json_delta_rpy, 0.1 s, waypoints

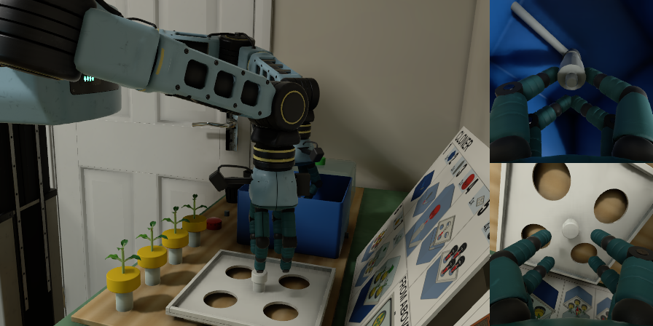R 496 -221 941, 0 0 -100, -25 97 0, 43, tips 19 -30 131, 19 29 131, -19 29 131, -19 -29 131. L 513 65 938, 1 0 -100, -83 -56 0, 21, tips 18 19 130, 19 -19 130, -19 -5 127, -19 5 126. Base. Camera 554 -832 1219, -16 96 -22, 99 17 3

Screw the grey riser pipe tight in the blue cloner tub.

{"right": {"position": {"x": 1.0, "y": -0.1, "z": -0.5}, "rotation": {"roll": -0.1, "pitch": 0.0, "yaw": -0.5}, "thumb": {"thumb_x": 0.0, "thumb_y": -0.2, "thumb_z": 0.0}, "index": {"index_x": 0.0, "index_y": 0.3, "index_z": 0.2}, "middle": {"middle_x": 0.0, "middle_y": 0.3, "middle_z": 0.2}, "ring": {"ring_x": 0.0, "ring_y": -0.3, "ring_z": 0.2}}, "left": {"position": {"x": 11.5, "y": 4.0, "z": -4.0}, "rotation": {"roll": -0.1, "pitch": 0.5, "yaw": -35.0}, "grip": 0.06, "thumb": {"thumb_x": 0.0, "thumb_y": -21.0, "thumb_z": -8.0}, "index": {"index_x": 0.0, "index_y": 32.0, "index_z": -16.0}, "middle": {"middle_x": 0.0, "middle_y": 18.0, "middle_z": -11.0}, "ring": {"ring_x": 0.0, "ring_y": -17.0, "ring_z": -10.0}}, "base": {"forward": 0.2, "left": 0.2, "turn_left": 0.0}}
